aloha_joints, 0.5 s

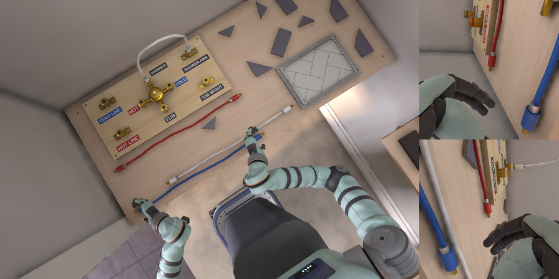R joints 29 21 -43 110 31 -139 82, 441 -177 64, 4 -61 -79, 100 -2 7, 48, tips 13 9 104, 18 70 105, 3 70 105. L joints 19 37 -29 116 26 -114 60, 453 314 63, 7 61 -79, -100 2 -7, 48, tips 13 -9 105, 18 -70 106, 3 -70 105. Torso joints 315. Base. Camera 453 27 1147, 8 -5 -100, -55 -84 0
[0.327, 0.638, -0.499, 2.033, 0.452, -1.986, 1.041, 0.60, 0.013, -0.009, 0.105, 0.018, -0.070, 0.106, 0.003, -0.070, 0.105, 0.510, 0.359, -0.756, 1.926, 0.545, -2.430, 1.433, 0.60, 0.013, 0.009, 0.104, 0.018, 0.070, 0.105, 0.003, 0.070, 0.105, 0.315, 0.000, 0.000, 0.000]

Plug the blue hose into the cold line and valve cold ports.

[0.324, 0.640, -0.497, 2.037, 0.452, -1.986, 1.041, 0.60, 0.013, -0.009, 0.105, 0.018, -0.070, 0.106, 0.003, -0.070, 0.106, 0.508, 0.356, -0.755, 1.928, 0.544, -2.436, 1.434, 0.60, 0.013, 0.009, 0.104, 0.018, 0.070, 0.105, 0.004, 0.071, 0.105, 0.315, 0.001, -0.001, 0.000]
